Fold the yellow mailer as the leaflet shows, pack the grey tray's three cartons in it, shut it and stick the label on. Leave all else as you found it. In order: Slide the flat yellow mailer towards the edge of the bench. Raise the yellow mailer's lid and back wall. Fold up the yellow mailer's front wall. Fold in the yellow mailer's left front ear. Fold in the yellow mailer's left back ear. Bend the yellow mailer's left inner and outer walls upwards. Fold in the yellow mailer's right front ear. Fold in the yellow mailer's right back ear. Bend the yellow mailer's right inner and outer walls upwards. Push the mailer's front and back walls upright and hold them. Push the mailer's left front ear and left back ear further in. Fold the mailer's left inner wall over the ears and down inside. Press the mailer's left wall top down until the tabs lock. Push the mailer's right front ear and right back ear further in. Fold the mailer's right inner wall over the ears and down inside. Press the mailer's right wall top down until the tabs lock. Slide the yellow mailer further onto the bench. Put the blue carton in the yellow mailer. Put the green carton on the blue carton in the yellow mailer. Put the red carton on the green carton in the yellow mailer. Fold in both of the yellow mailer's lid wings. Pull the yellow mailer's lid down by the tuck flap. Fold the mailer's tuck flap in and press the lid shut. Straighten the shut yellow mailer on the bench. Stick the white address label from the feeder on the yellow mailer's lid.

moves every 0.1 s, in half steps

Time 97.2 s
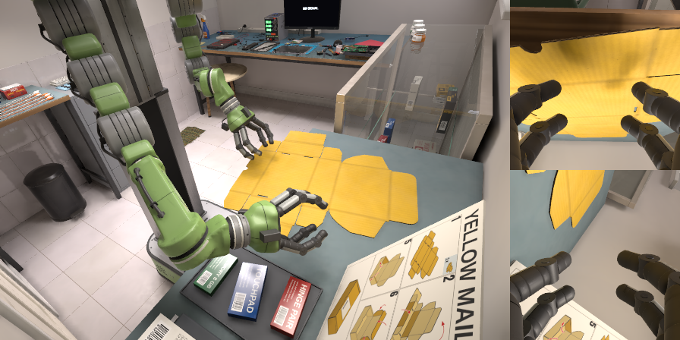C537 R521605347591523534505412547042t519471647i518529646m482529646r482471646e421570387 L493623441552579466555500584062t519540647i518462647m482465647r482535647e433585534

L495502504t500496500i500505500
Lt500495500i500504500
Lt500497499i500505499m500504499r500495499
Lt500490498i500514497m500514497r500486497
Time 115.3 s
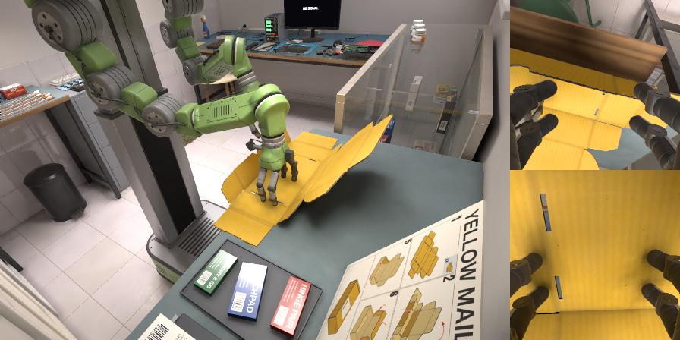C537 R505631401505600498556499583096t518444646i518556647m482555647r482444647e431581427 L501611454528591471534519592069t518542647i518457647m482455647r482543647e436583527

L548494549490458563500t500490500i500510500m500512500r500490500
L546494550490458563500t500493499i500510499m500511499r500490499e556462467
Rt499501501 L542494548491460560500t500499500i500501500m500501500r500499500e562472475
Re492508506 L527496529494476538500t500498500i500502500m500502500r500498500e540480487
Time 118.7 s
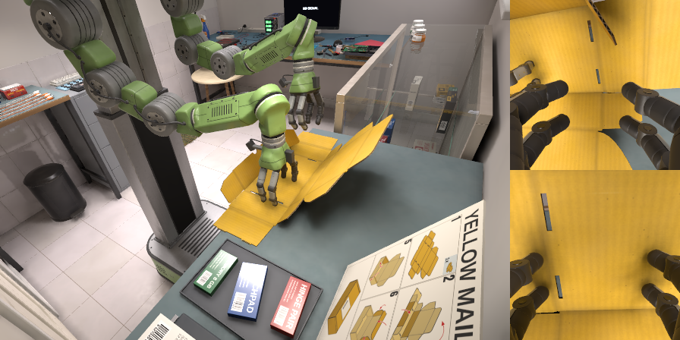C537 R505631401504600498555499583096t518444647i518556647m482555647r482444647e431580427 L533605446502596472573517566049t518532646i518467647m482467646r482533647e472572503

Re491518504 L594548534491554492500e540504507
L583576507491542492500
Rt499502501 L571596488494532492500
L558594473497524492500
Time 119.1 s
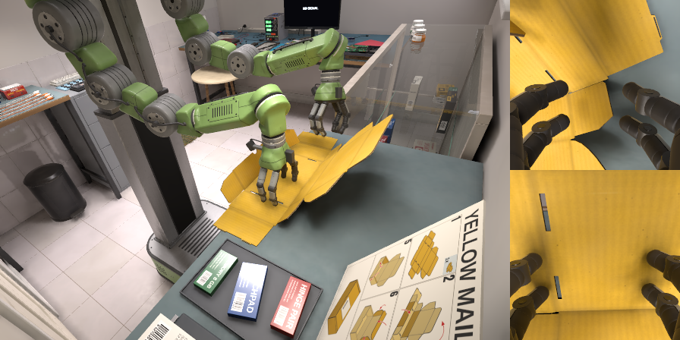C537 R505631401504600498555499583096t518444646i518556646m482555647r482444647e431580427 L551619449496594466591517537049t518533646i518467647m482467646r482533647e485572503

L513562455498514494500
L469520440499502496500
L443488458503490498500
Rt499503501 L435468481506480501500
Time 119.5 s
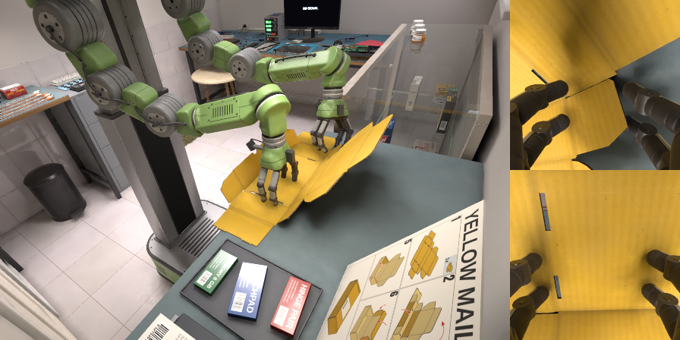C537 R505631401504600498555499583096t518444646i518556646m482555647r482444647e431580427 L548626440497594466593515534049t518533646i518467647m482467646r482533647e483574499

L433464491508472504500
L433468485509470506500
L437476467509468506500t500499500i500502500m500502500
L444484450508468504500t500495500i500508499m500508499r500490499
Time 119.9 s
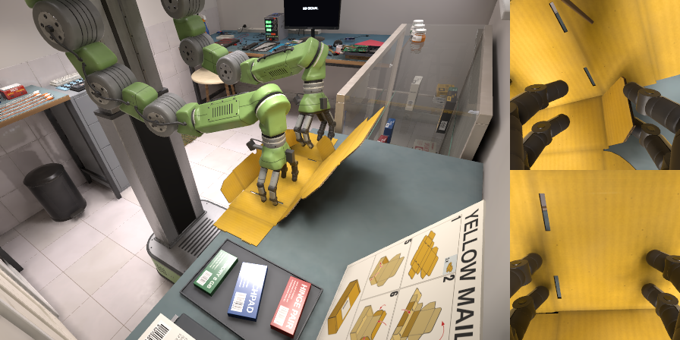C537 R505631401504600498555499583096t518443647i518555646m482555647r482444647e431580427 L535618438502596472583514554049t519533646i518467647m482467646r482537647e473575499

Ri500501502 L453494435508470504500t500492499i500515497m500514497r500483497
L465502434508472504500t500492499i500514497m500514497r500483497
L479504456504482502500t500504501i500493501m500494501r500502500
Rt500503500 Lr500508501
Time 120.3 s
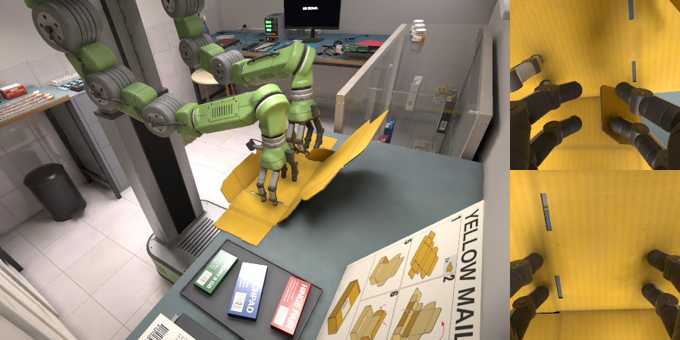C537 R505631401504600498555499583096t518445647i518557647m482555647r482444647e431580427 L527618426506597477571512569031t519526646i518479645m482479644r482524645e470573493

Lm500488502r500512502
Ri500499501 L503500500500500500500r500508501
Lr500505501
Rt500502501
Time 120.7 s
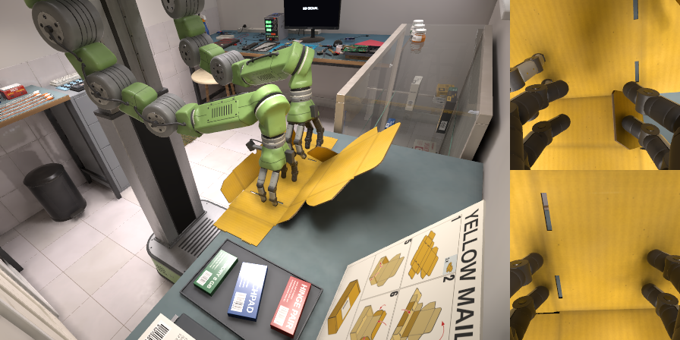C537 R505631401504600498555499583096t518445646i518556647m482555647r482444647e431580427 L527618426506597477571512570050t519533647i518467647m482467646r482536647e470573493

Lr500500501
Lr500499500
L501502502r500498500
L502500503r500497500
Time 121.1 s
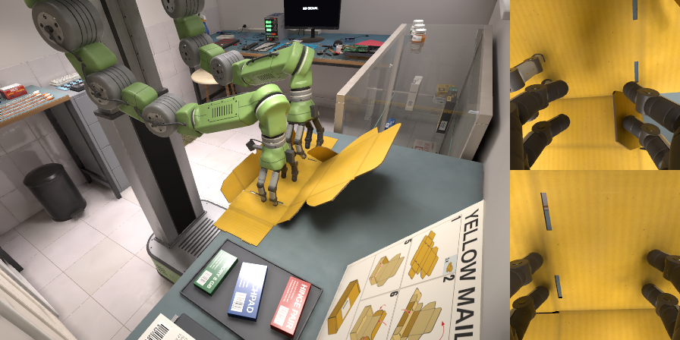C537 R505631401504600498555499584096t519444647i518556647m482555647r482444647e431580427 L527618426506597477571512570050t519533647i518467647m482467646r482537647e470573493

Lr500496500
Ri500499501 Lr500496499
Lr500496499
Rt499502501i500499500
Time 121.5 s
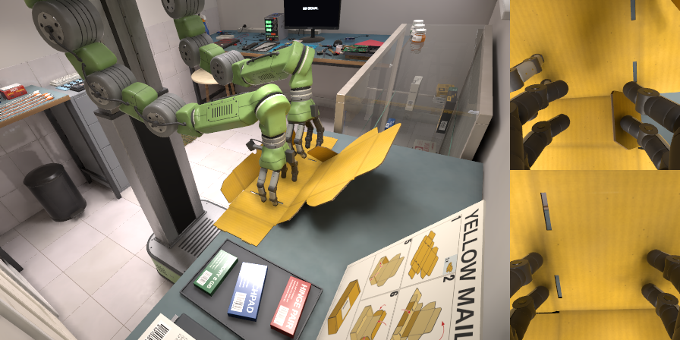C537 R505631401504600498555499584096t519444647i518556647m482555647r482444647e431580427 L527617427506597477571512570050t519533647i518467647m482467646r482534647e470573493

Lr500497499
hold
hold
Rt500502500 Lr500498500
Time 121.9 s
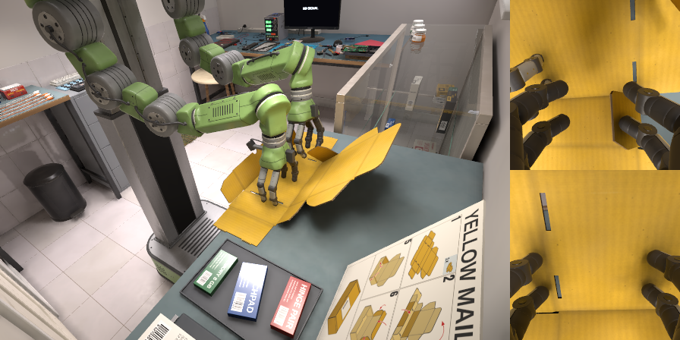C537 R505631401504600497555500583096t518444647i518556646m482555647r482444647e431580427 L527617427506597477571512570050t519533647i518467647m482467646r482533646e470573493

L500476510500498500500
L500434533503496500500
Ri500499502 L503420563497494502500
L506444591485494507500r500501500
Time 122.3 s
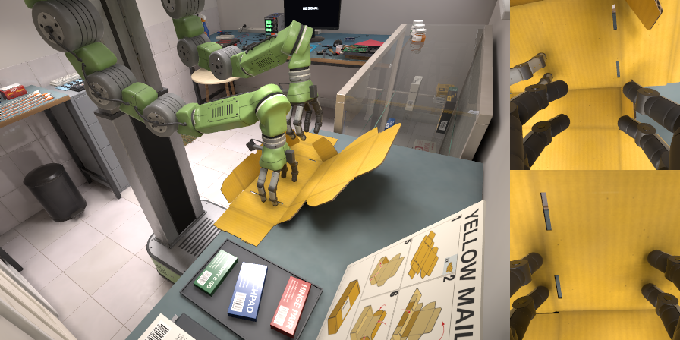C537 R505631401504600498555500584096t519444646i518557646m482555647r482444647e431580427 L527605436506597475568514572050t519533647i518467647m482467646r482531646e469570497

L511478613474494512500
Ri500498502 L512502624467496516500
L513516629462496516500
Rt499502501 L512522627462496516500
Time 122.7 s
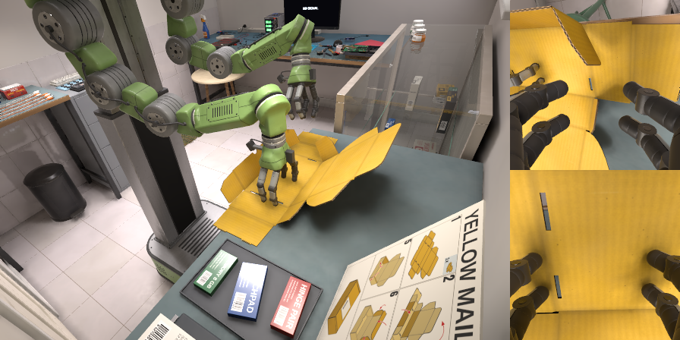C537 R505631401504600498555499584096t519444646i518556646m482555647r482444647e431580427 L529605461498587452563539567050t519533647i518467647m482467646r482533646e463574515

L510538616465500514500
L508566602469506512500
Ri500499502 L506588586470510510500
L505596572475510507500
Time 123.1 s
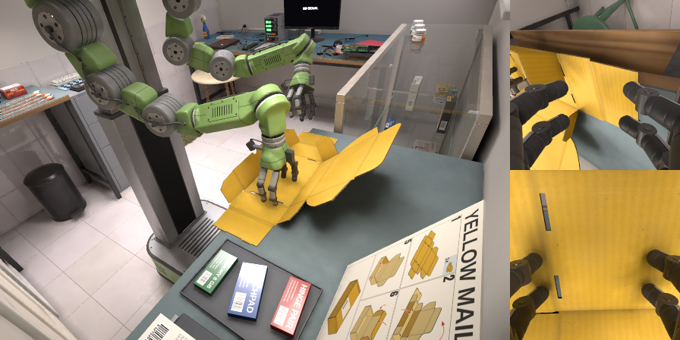C537 R505631401504600498555499583096t518444647i518556647m482555647r482444647e431580427 L531619482488573432562559552050t519533647i518467647m482467646r482533646e461580525

L501596547482506503500
L498594517
L487572483
Rt500503501 L470536455503500500500
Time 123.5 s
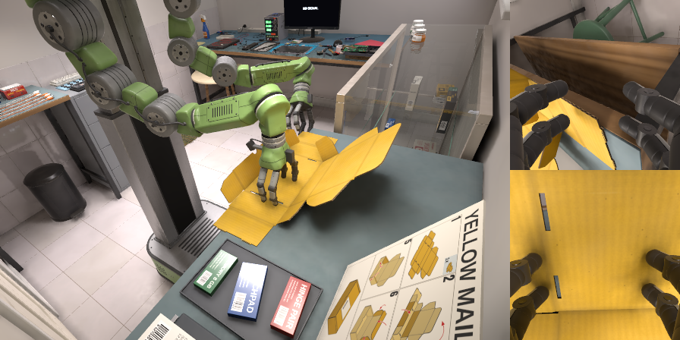C537 R505631401504600498555499583096t518443647i518555647m482555647r482444647e431580427 L529636484486569429562562548050t519533647i518467647m482467646r482533646e462586527

L465496444504500499500
Ri500500501 L470466450508498497500
L477442460514494495500
L483424468522490493500
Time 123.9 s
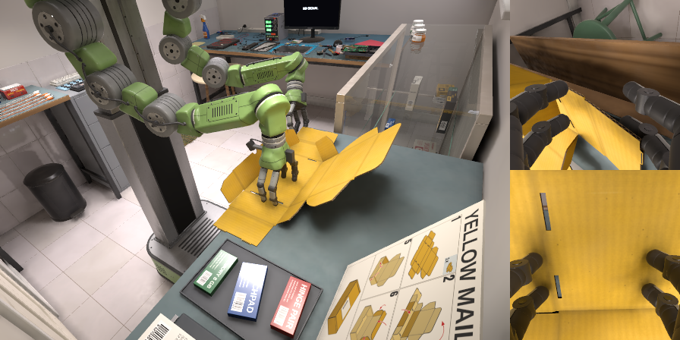C537 R505631401504600498555499583096t518444647i518556647m482555647r482444647e431580427 L522628474490574434562556554050t519533647i518467647m482467646r482534646e453586525

L484416467530488493500
L480416457531490491500
L471424446533490490500r500499500
L464436437533490490500
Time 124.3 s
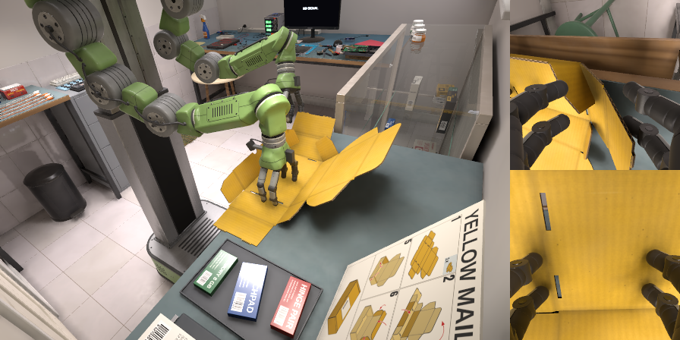C537 R505631401504600498555499583096t518444647i518556647m482555647r482444647e431580427 L517611466501588453560537571050t519533647i518467647m482467646r482535647e449580522

L461448429530492490500r500498500e501478474
L457462424530492490500r500497500e509482466
L454476420531492491500
Ri500500501 L451488416531494491500r500496500
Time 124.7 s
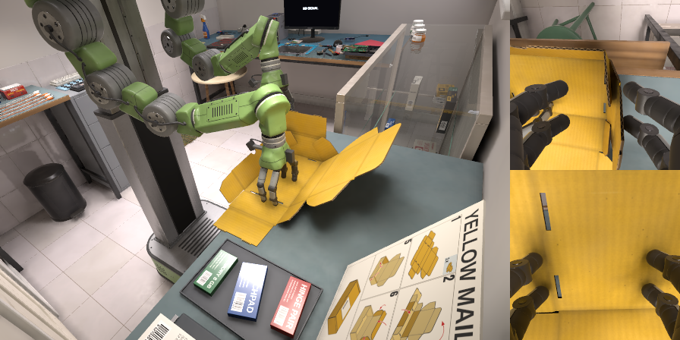C537 R505631401504600498555499583096t518444647i518556647m482555647r482444647e431580427 L508604450511596475557515581050t519533647i518467647m482467646r482535647e450575515

Rt500503500 L461496432524496492500
Ri500500501 L480500465r500496500
Ri500500501 L493484478t500505500i500494500m500494500r500502500
Ri500499501 L491450462500504500500t500508500i500492500m500492501r500505500e517478467
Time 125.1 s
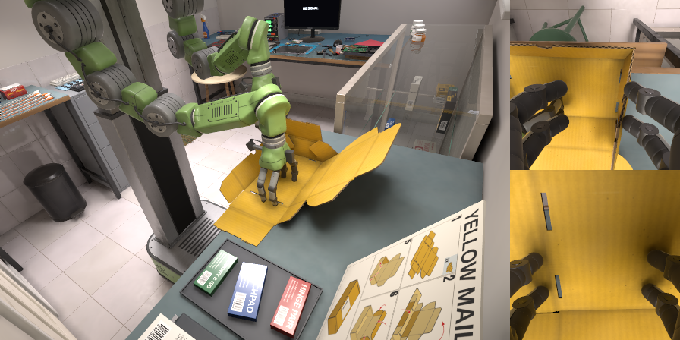C537 R505631401504600498555499584096t519444646i518556647m482555647r482444647e431580427 L504601442514598483557506582055t519536647i518465647m482465646r482537647e451572508

Rt500502501 L495444454504530499500m500493500r500505499e528476454
L510468467512570499500r500503499e533478457
L522494483516598498500e536484465
Ri500499501 L533502490518608497500e535480470
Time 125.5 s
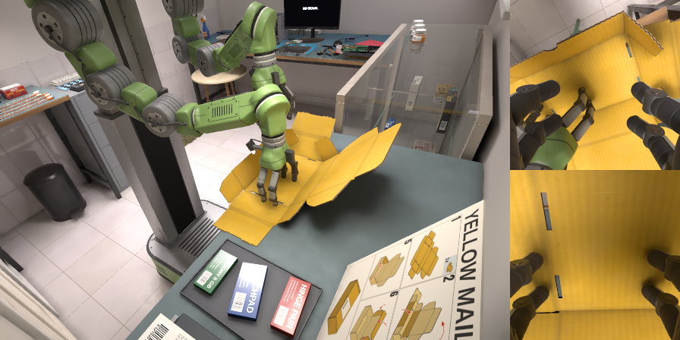C537 R505631401504600498555499584096t519444647i518556646m482555647r482444647e431580427 L506595436507599486591499542065t519541647i518459647m482460646r482541646e458567499

L538506494516610495500
L538508494516608495500
L536516495516604495500
Ri500499501 L538522494515596496500
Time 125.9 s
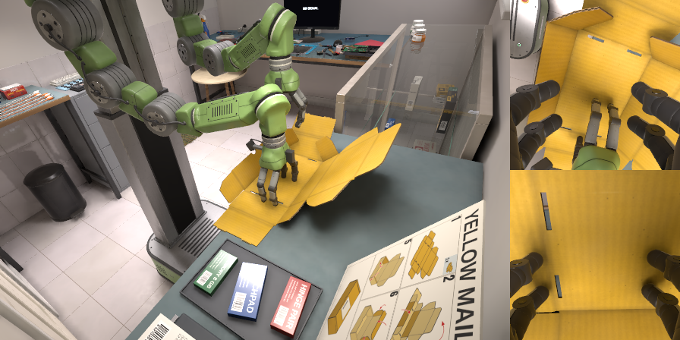C537 R505631401504600498555500584096t519444647i518556646m482555647r482444647e431580427 L514597435502600495594496465065t519541647i518459647m482459646r482541646e465564492

Rt499501501 L540546492510570497500
L541578494505534496500
Rt499501500 L532600496
L519610498
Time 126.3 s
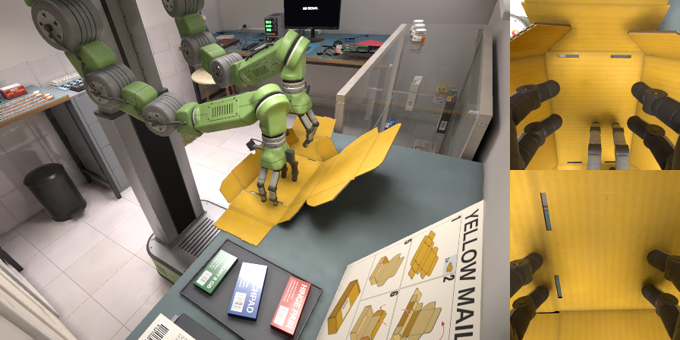C537 R505631401504600498555500583096t518444647i518556646m482555647r482444647e431580427 L521614434502600499583497444066t519541647i518459647m482459646r482541646e470574489

L507606500
Ri500499501 L500590500
L500570500
Ri500498501 L500554500
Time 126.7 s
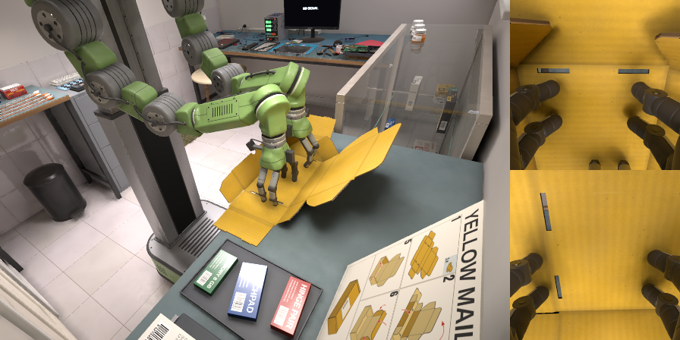C537 R505631401504600498555499583096t518444646i518556646m482555647r482444647e431580427 L521631434503600498583497444066t519541647i518458646m482459646r482541646e469582491

L500534500
L497530502
Li500502501
Lm500501502
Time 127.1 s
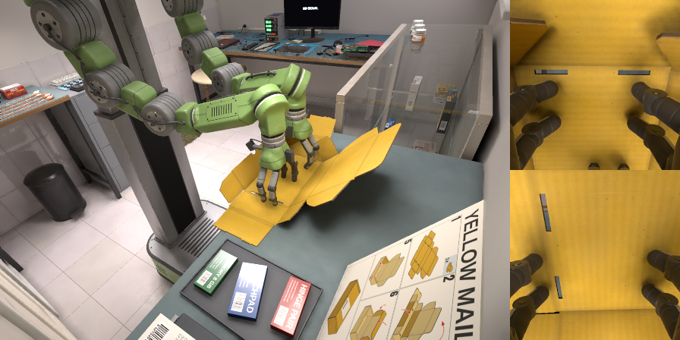C537 R505631401505600497556500583096t518444646i518556646m482555647r482444647e431580427 L521631434502600499583498444067t519541647i518458645m482458645r482541646e470582490

Ri500498502 Li500502502
R496500501t501501501 Lm500502502
R493454500
R486410501499506496500 Li500503502m500502502
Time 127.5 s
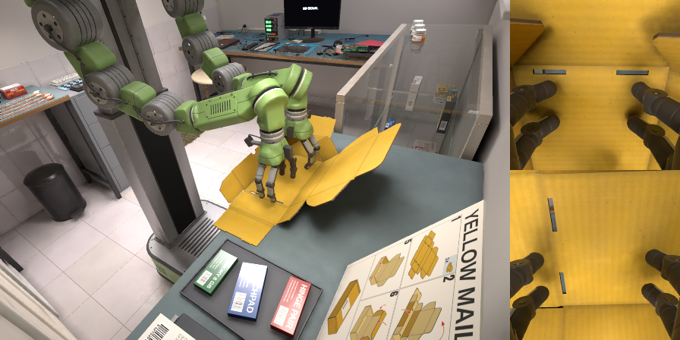C537 R504625401505600497556500583094t519445647i518555648m482555647r482444647e430579427 L522631433501600499583499444068t519541647i518456646m482457646r482541646e470582490

R468392502503516488500t500499500i500500499 L495528504i500504502m500504502
R446402501508526481500t500505500i500498499m500496500r500505500 Lm500505502
R426414502512534476500t500510500i500493499m500490500r500511500 Li500506502m500506502
R411448502519542478500t500511500i500490500m500489500r500512500 Li500506502
